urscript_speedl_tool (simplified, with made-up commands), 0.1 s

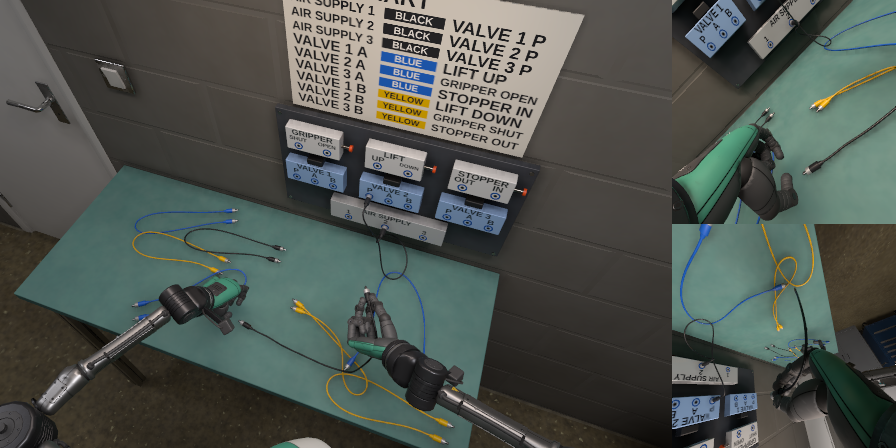R 61 839 426, -14 -2 99, -58 81 -7, 4, tips 14 37 125, 25 55 126, 6 56 126, -10 43 57, -22 42 52. L -255 1044 512, -1 100 0, -52 0 -86, 11, tips 18 -28 106, 18 -65 108, 6 -44 74, -10 -40 66, -22 -39 59. Base. Camera 1104, -1 80 59, 100 1 0

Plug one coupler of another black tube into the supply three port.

right: speedl(in_tool([0.000, 0.000, 0.000, 0.00, 0.00, 0.00]), a=5)
right: rq_move(255)
right: set_thumb([0.000, 0.000, 0.000])
right: set_index([0.000, 0.000, 0.000])
right: set_middle([0.000, 0.000, 0.000])
right: set_ring([0.000, 0.000, 0.000])
right: set_little([0.000, 0.000, 0.000])
left: speedl(in_tool([-0.012, -0.001, -0.054, 0.00, 0.00, 0.00]), a=5)
left: rq_move(224)
left: set_thumb([0.000, 0.000, 0.000])
left: set_index([0.000, 0.000, 0.000])
left: set_middle([0.000, 0.000, 0.000])
left: set_ring([0.000, 0.000, 0.000])
left: set_little([0.000, 0.000, 0.000])
set_base([0.000, 0.000, 0.00])
